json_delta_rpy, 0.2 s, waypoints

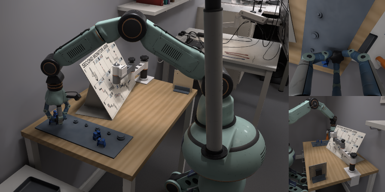R 538 253 845, 0 0 -100, 13 99 0, 29, tips 0 -22 146, 19 12 146, -20 11 146. Base. Camera -214 1012 1529, 37 -79 -48, -89 -45 5

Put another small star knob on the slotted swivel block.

{"arm": {"position": {"x": -7.4, "y": -11.1, "z": 49.0}, "rotation": {"roll": 0.0, "pitch": 0.0, "yaw": 8.5}, "grip": 0.10, "thumb": {"thumb_x": 0.0, "thumb_y": 25.0, "thumb_z": -13.1}, "index": {"index_x": -29.9, "index_y": -19.1, "index_z": -21.0}, "middle": {"middle_x": 31.8, "middle_y": -17.3, "middle_z": -22.3}}, "base": {"forward": -0.2, "left": -0.2, "turn_left": 0.0}}
